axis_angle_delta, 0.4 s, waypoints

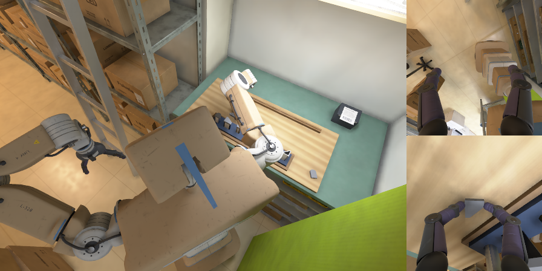R 432 -471 31, 0 0 -100, -94 35 0, 35, tips 0 -26 146, 0 26 146. L 318 259 255, 0 0 -100, 0 -100 0, 126, tips 0 75 146, 0 -74 147. Base. Camera -142 41 979, 47 -24 -85, -45 -89 0

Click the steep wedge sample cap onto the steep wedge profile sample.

right position: 0.0 0.0 0.4; rotation: -0.19 -0.95 0.24 0.1; gripper: 1.7; thumb: 0.0 1.4 -0.5; index: 0.0 -2.3 -0.8
left position: 0.0 0.0 0.0
base: 0.0 0.0 0.0
